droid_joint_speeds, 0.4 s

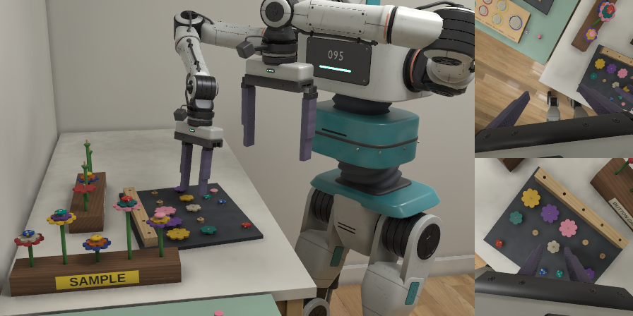R joints 107 52 -125 122 79 -61 61, 411 -224 75, 15 3 -99, 17 -98 0, 53. L joints 112 33 -96 95 -71 95 -108, 460 138 281, 0 0 -100, 17 -99 0, 128. Torso joints 381. Camera 1198 937 602, -60 -74 -30, -78 62 1

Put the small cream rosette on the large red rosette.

[-0.09, -0.02, 0.01, -0.03, -0.07, 0.03, 0.03, 0.59, 0.00, 0.00, 0.00, -0.01, 0.00, 0.00, 0.00, 0.00, -0.002]
